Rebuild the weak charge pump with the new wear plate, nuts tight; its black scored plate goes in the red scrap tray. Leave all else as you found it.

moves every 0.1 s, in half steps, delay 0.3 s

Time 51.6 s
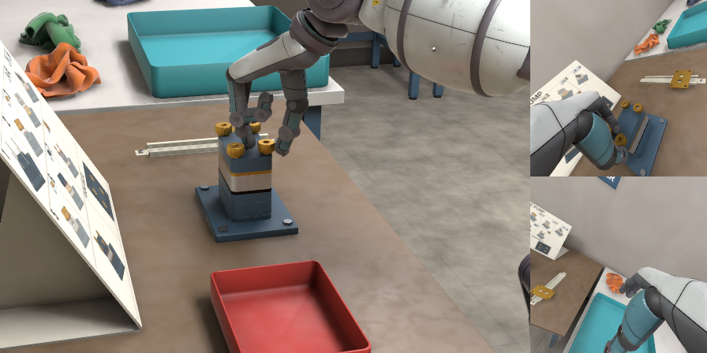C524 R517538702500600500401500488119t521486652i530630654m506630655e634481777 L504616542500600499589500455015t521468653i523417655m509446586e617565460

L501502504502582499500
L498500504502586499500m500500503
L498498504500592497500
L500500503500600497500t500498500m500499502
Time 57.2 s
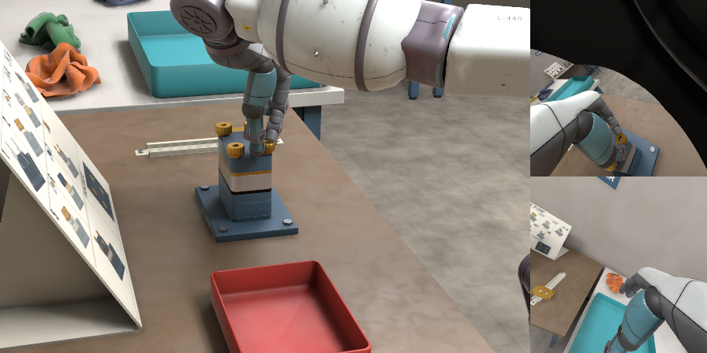C524 R517539702500600500401500488119t521486652i530630654m506630655e634481777 L503616543500600499476499403007t520463653i524424654m509445586e596568474

L502498499502408503500m500500496e573504461
L503498500502408503500e569542487
L503498500502408503500m500499498e564584521
L503498500502412503500t503490498i501509498m500499500e550588532
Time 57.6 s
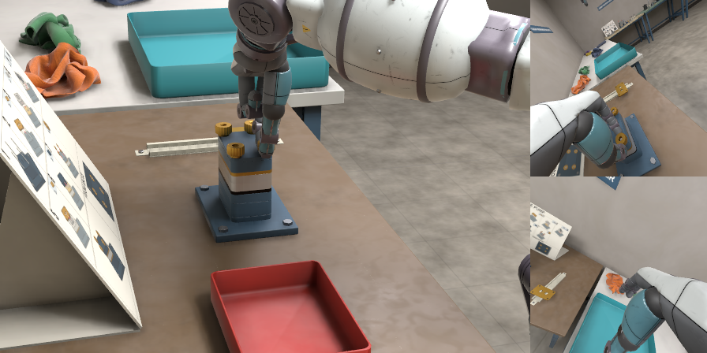C524 R517538702500600499401500488119t521486652i530630654m506630655e634481778 L503616542501600499541498409007t520463653i524424654m509445581e611569465

L503498500500428503500t501498500i500502500m500500501
L501498502498450504500t501500500i500499500
L500498503498474501500t500501500
Li500500499
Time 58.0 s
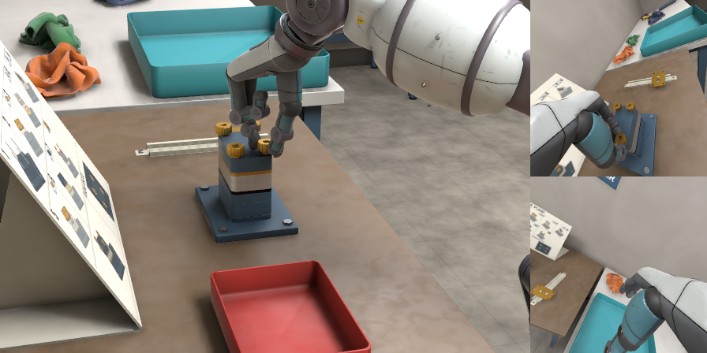C524 R517538701500600500401500488119t521486652i530630654m506630655e634481778 L503616542501600501583499445008t520463653i524424654m509445579e619581468

L500500500498498501500t501500500i500499500
Lt501502500i500497500
Lt501502499
L500500500500510500500i500499500
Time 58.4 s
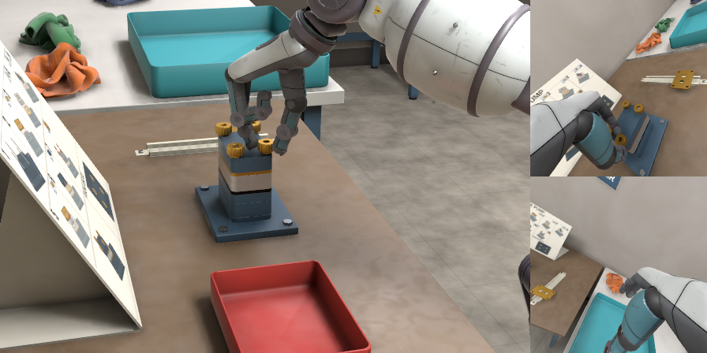C524 R517538702500600500401500488119t521486652i530630654m506630655e634481777 L503616542500600500594500465011t519466653i524423654m509445580e621584470

L500500500500534500500t501500500i500499500m500501503
L500500500500558500500i499498500m500500507
L498500501500576500500m500501509
L498500501502586499500i499498500m500500504
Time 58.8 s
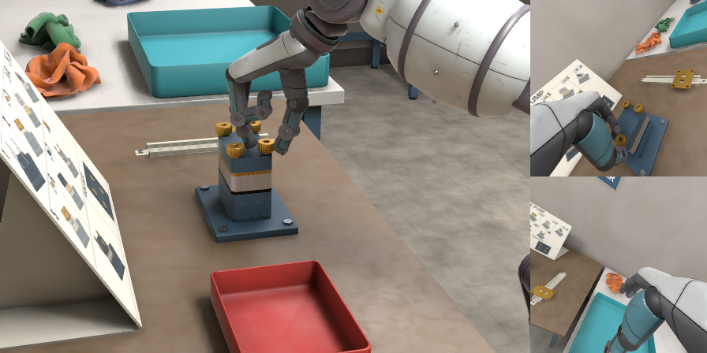C524 R517538702500600500401500488119t521486652i530630654m506630655e634481777 L503616542500600500593500463014t520467652i524420654m509445580e621584470

L498498501502592499500m500500503e446484519
L498498504502596499500m500500503
L499500506500600497500m500500503
L500500503500604497500i500499500m500499503
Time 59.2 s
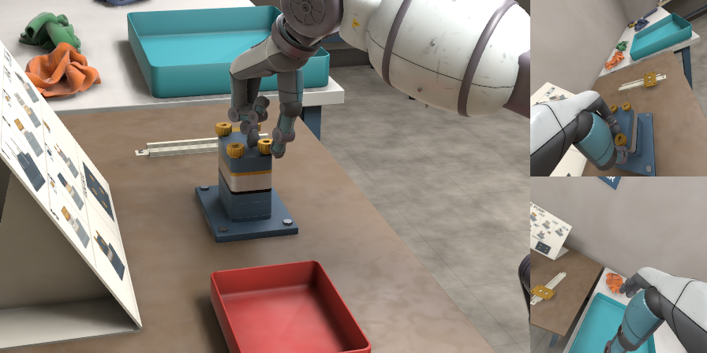C524 R517538702500600500401500488119t521486652i530630654m506630655e634481777 L503616542499600499558500419014t521467653i523417654m509446588e614578469

L500498503500608497500t501497500i500502500
L500498503499608496500t501496500i500503500
L501498504498596497500e414464552
L501498504498578497500t500497500i500503500e428444528
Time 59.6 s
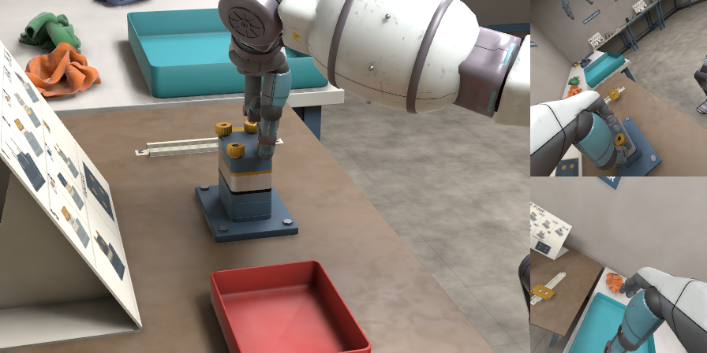C524 R517538702500600500401500488119t521486652i530630654m506630655e634481777 L504616542498600500490500400015t521467653i523417654m509446592e597575478

L501498502498550497500t500502500i500503500e452442507
Li501503500
L500498500499492498500t500501500i501504500e500484490
L500498500500470500500
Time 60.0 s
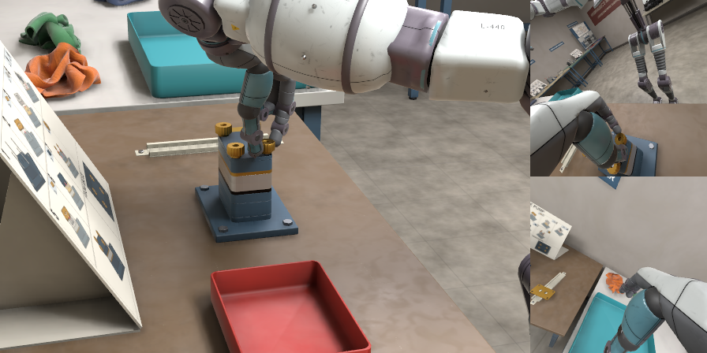C524 R517539702500600500401500488119t521486652i530630654m506630655e634481777 L504616543499600501438500422011t522465653i523420654m509445592e586569484

L499498498500444500500i500501500
L499502498500424500500t500495499i500504499
L499500496500410500500t501488497i501509497m500500496e576528451
L499498496501408502500t502483496i502515495
